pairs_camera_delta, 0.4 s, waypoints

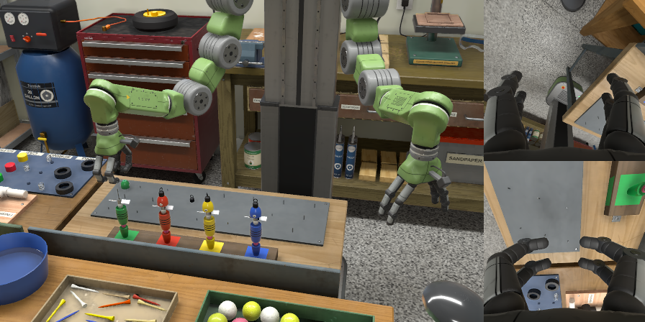R -364 47 1463, 2 87 49, -25 48 -84, 42, tips 18 -29 131, 18 29 131, -18 29 130, -18 -29 131. L 409 115 1203, 3 87 50, -95 18 -26, 126, tips 18 74 147, 18 -74 147, -18 -74 147, -18 74 147. Base. Camera 871, -2 -87 -50

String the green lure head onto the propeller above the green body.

R: position x=-29 y=+17 z=+149 rotation rx=+0.1 ry=-4.4 rz=-2.6 grip=+1 thumb thumb_x=+0 thumb_y=+0 thumb_z=+0 index index_x=+0 index_y=+1 index_z=+0 middle middle_x=+0 middle_y=+0 middle_z=+0 ring ring_x=+0 ring_y=+0 ring_z=+0 | L: position x=+0 y=+0 z=+0
